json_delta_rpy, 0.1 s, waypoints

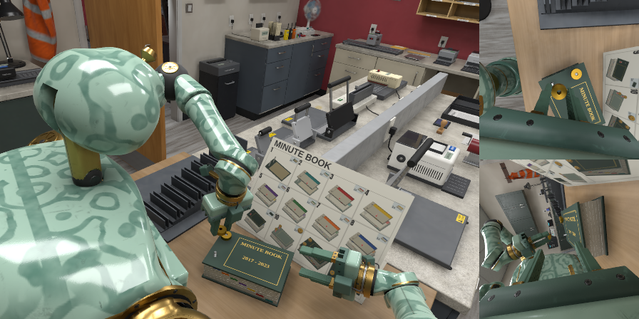R 475 -92 119, -42 89 -16, 8 -14 -99, 60. L 354 88 146, 2 21 -98, 100 -9 0, 28. Base. Camera -22 -406 715, 55 66 -51, 79 -60 8

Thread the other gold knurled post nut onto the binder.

{"right": {"position": {"x": -0.3, "y": 0.8, "z": 0.3}, "rotation": {"roll": 0.1, "pitch": 0.0, "yaw": -0.1}}, "left": {"position": {"x": -17.0, "y": -23.4, "z": -27.1}, "rotation": {"roll": -0.4, "pitch": -0.1, "yaw": -3.2}, "grip": 0.00}, "base": {"forward": -0.1, "left": 0.0, "turn_left": 0.0}}
